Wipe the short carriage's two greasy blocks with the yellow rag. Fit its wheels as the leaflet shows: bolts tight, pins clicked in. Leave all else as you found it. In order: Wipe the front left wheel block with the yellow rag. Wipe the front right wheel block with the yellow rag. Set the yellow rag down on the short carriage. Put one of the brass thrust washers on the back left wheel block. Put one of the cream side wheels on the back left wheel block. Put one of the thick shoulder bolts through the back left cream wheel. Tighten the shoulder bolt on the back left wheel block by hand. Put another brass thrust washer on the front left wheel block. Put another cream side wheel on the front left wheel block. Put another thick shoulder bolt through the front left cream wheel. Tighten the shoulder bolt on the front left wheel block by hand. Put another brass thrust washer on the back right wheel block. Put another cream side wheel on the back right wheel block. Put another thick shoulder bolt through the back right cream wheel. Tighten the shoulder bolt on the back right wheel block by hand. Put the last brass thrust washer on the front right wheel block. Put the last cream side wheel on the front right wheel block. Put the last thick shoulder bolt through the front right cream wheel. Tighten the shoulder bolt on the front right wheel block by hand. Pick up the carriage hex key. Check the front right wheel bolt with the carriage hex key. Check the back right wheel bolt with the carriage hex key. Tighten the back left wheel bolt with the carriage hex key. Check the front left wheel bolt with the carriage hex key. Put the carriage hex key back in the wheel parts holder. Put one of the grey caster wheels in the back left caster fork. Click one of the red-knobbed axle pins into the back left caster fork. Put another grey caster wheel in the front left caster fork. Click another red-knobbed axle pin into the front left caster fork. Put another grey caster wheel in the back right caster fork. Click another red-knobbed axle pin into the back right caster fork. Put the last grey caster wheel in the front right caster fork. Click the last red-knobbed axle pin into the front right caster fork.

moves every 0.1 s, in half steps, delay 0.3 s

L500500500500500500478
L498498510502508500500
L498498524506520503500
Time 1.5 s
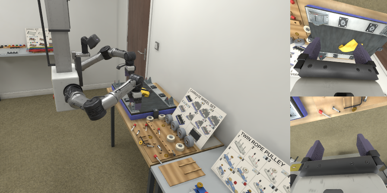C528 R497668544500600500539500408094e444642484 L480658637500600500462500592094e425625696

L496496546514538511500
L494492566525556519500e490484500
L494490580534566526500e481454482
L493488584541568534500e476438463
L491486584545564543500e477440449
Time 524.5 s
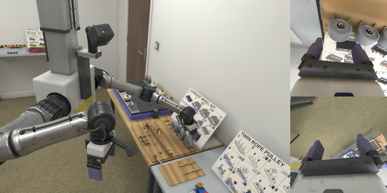C528 R477624369500600500477500403094e400599353 L593707523529595512460500592084e516658568

L500538500
L500526500500502500500
L500516500
L500508500
hold
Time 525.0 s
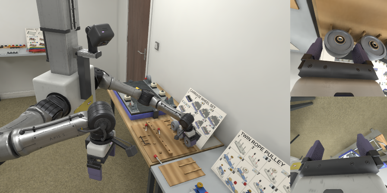C528 R477624369500600500477500403094e400599353 L593719523528595512460500592084e515663564

hold
hold
L500500500500500500460
L500500500500500500460
L500500500500500500460
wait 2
L500500500500500500460
L500500500500500500490
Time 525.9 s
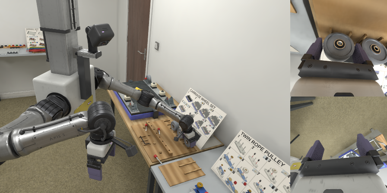C528 R477624369500600500477500403094e400599353 L593722523528595512461500592084e514664564

L500500500500500500490
L500500500500500500490
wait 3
L500498500
L500492500
L500478500e506486511
L500458500
L496438511
L483426525
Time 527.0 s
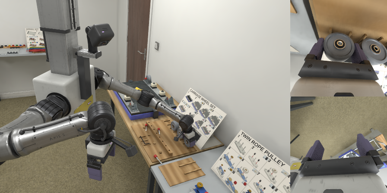C528 R477624369500600500477500403094e400599353 L593721523528595512461500592075e514664564

L465428549
L446436576
L430452597e463484627
L422470608e450484631
L417484611e439486627
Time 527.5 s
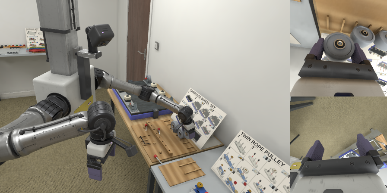C528 R477624369500600500477500403094e400600353 L589705528529595512461500592075e515658576

L415490613e427484623
L414492615e418474617
L414492615e411466610
L414494615e407456601
L416494615
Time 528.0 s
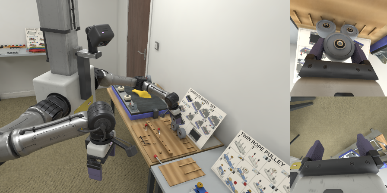C528 R477624369500600500477500403094e400600353 L569697556529595512461500592075e500654610

L416492615
L414492615
L415492613
L414492615
L417492613
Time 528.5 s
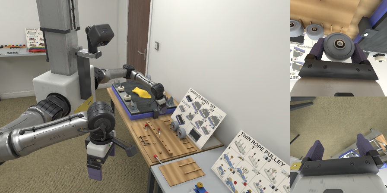C528 R477624369500600500477500403094e400600353 L546695586529595512461500592075e474642637

L417490613
L417490613e397412508
L417492613
L417492611
L415492613
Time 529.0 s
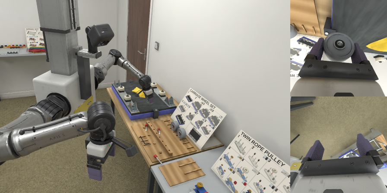C528 R477624369500600500477500403094e400600353 L523693617529595512461500592075e445616648

L417490613e428450483
L417490613
L415492611
L415492613
L417490613e434514492
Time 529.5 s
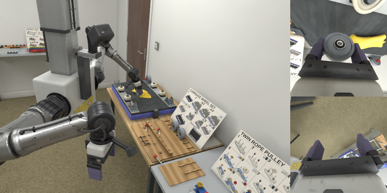C528 R477624369500600500477500403094e400600353 L500691647529595512461500592075e422598646

L417490613500500502500
L415492611
L417492613
L417492613
L417494613
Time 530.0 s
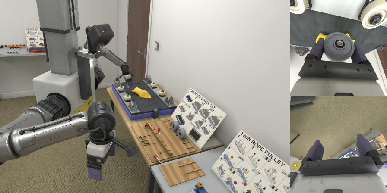C528 R477624369500600500477500403094e400600353 L480689675529595512461500592075e405598643

L420498606
L428502597
L446506576
L467510549
L483508525
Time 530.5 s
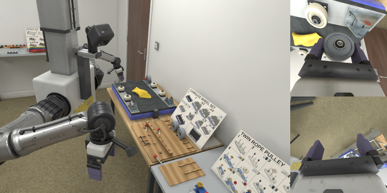C528 R477624369500600500477500403094e400600353 L455688708528595511461501592075e395612643

hold
hold
hold
hold
hold
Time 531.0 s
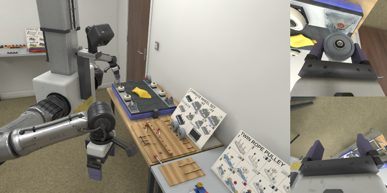C528 R477624369500600500477500403094e400599353 L446690719528595512461500592075e398620645

L502510500
L502524500
L502536500
L500540500
L500536500
L502530500
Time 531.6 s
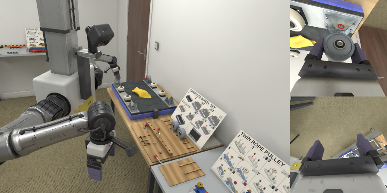C528 R477624369500600500477500403094e400599353 L446692719528595512461500592075e398621645

L502526500
L502524498
L500518500500500498500
L500510500
L500504500
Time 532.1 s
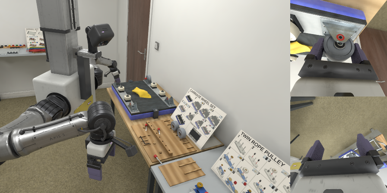C528 R477624369500600500477500403094e400599353 L446702719528595512461500592076e400627646

hold
hold
L500500500500500500513
hold
hold
hold
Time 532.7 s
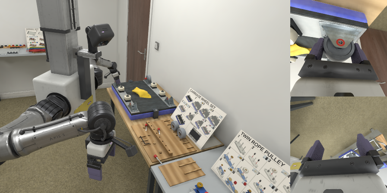C528 R477624369500600500477500403094e400599353 L446704719528595512461500592075e400629646

hold
hold
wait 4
L500492500
L500480500
L500464500
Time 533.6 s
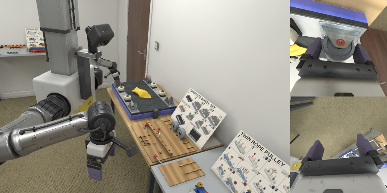C528 R477624369500600500477500403094e400599353 L446704719529595512461500592088e400629646

L502448500
L502446502e496462497
L500458500
L500474500
hold
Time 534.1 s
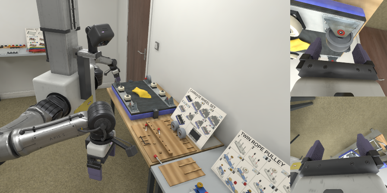C528 R477624369500600500477500403094e400599353 L446697719528595512461500592088e398624645

L500498500
hold
hold
L513498486500496500460
L532496469498492502460
L555496445496488501460
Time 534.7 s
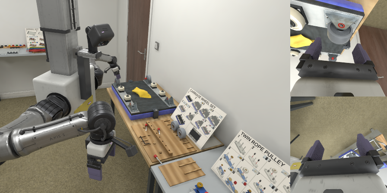C528 R477624369500600500477500403094e400599353 L446691719529595512461500592088e398620645

L574498426493482503500
L585504412491478503500
L588510406491478503460
L586514404491478503460
L585516401493476503466
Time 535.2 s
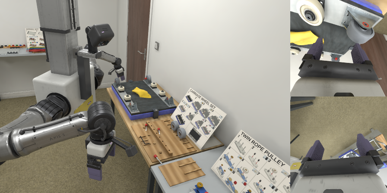C528 R477624369500600500477500403094e400599353 L459690706525596512450502587077e399612644

L583518399493476503500
L581518399491476503500
L580518396491474503500
L578520396493474503500
L574520393493476503500
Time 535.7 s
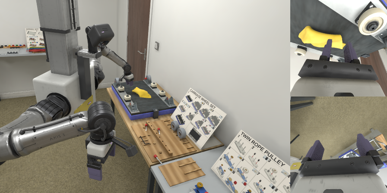C528 R477624369500600500477500403094e400599353 L482694680520597511433506574032e414599645

L572518393493476503500
L570518393495474503500
L568518390495474503500
L567518388495474503500
L563518387495476503500
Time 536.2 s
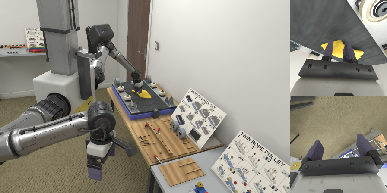C528 R477624369500600500477500403094e400599353 L503699651515598509418507556030e432600646

L561518385495476503500
L559518385495474503500
L557518384495474503500
L556520382497476504500
L552520381497476504500
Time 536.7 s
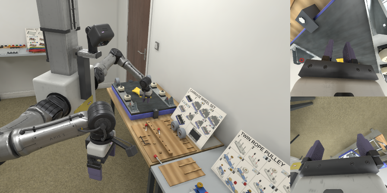C528 R477624369500600500477500403094e400599353 L520704621509599508407506535030e449617648

L550518379497476504500
L548518381497476504500e584584438
L546518380497476504500e584572430
L541516383499476504500
L536516391499478504500
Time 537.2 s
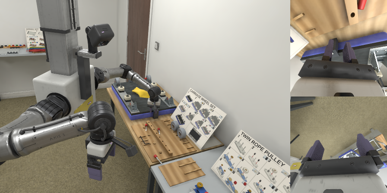C528 R477624369500600500477500403094e400599353 L534709588504600507401503512030e469645639

L527512416498484502500
L518508446498490500500
L506504477
L501502494
L500500500500500500500
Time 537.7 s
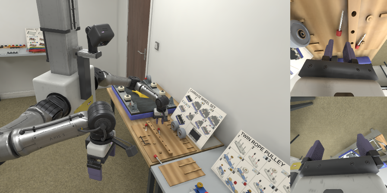C528 R477624369500600500477500403094e400599353 L544713561500600506400500493030e489661620

L500500500
L500502500
L499512508498500500500
L497524518494500499500
L495536526492498501500
L497544530492498501500
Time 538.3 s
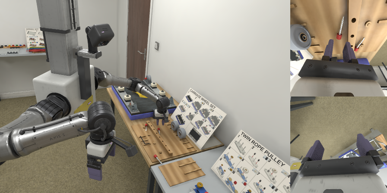C528 R477624369500600500477500403094e400599353 L545714559500600506400500492030e490663617

L498544522494498499500
L498538512
L499532504498500500500
L500528500
L500520500
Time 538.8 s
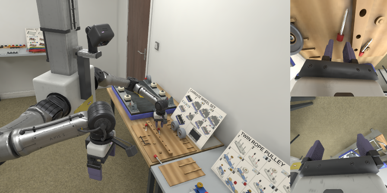C528 R477624369500600500477500403094e400600353 L544723565500600500400500491030e485664621

L500514500
hold
hold
hold
L500500500500500500470
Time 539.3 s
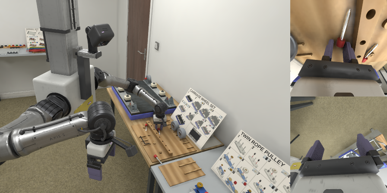C528 R477624369500600500477500403094e400600353 L544730566500600499400500491030e485667620

hold
hold
hold
hold
hold
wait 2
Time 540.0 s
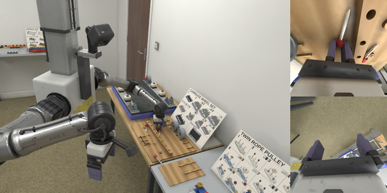C528 R477624369500600500477500403094e400599353 L544730566500600499400500491019e485667620

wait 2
L500498500
L500496500
L500488500
L500474500
L496458509500496500500
L490448525500492500500
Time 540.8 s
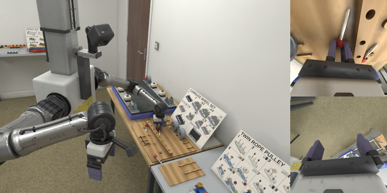C528 R477624369500600500477500403094e400600353 L544729566500600499400500491017e485667620

L475446550500484500500e471450548
L460454578500476498500
L448462598500470498500
L440468607500466500500
L438468607500466500500
